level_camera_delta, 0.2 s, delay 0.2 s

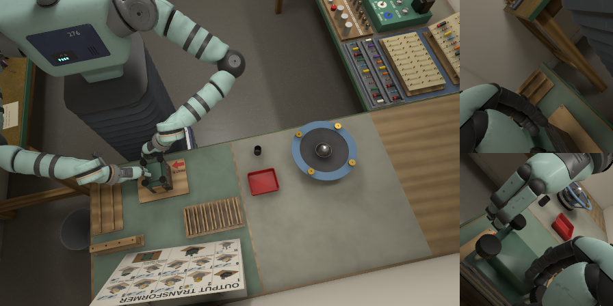R -380 959 297, 0 100 0, 98 0 20, 28, tips 14 20 104, 20 60 105, 6 62 106. L -333 961 388, 0 100 -1, 98 0 20, 27, tips 12 -19 104, 20 -59 105, 5 -59 105. Base. Camera 1097, -6 93 37, 100 7 0

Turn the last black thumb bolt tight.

R504502464500500500499t499499500i500500500m500496500 L505501465500500500501t499499500i499501499m500499500 B500500500
